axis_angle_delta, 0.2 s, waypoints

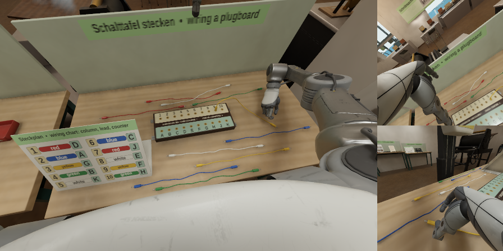R 470 -550 862, -47 -33 -82, -59 81 1, 12, tips 16 31 122, 18 72 123, 7 47 80, -11 44 71. L 553 -106 1361, 0 0 -100, -100 0 0, 73, tips 9 10 133, 16 -112 134, 6 -47 80, -11 -44 71. Base. Head -10 59. Camera 124 -15 1498, 50 -9 -86, -18 -98 0

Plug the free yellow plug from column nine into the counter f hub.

right position: 0.0 -0.4 -1.2; rotation: -0.70 -0.18 0.69 0.6; thumb: 0.0 0.0 0.0; index: 0.0 -0.1 0.0; middle: 0.0 0.0 0.0; ring: 0.0 0.0 0.0
left position: 0.0 0.0 0.0; gripper: 7.4; thumb: 0.0 0.0 0.0; index: 0.0 0.0 0.1; middle: 0.0 -0.1 0.0; ring: 0.0 0.0 0.0
base: 0.0 0.0 0.0
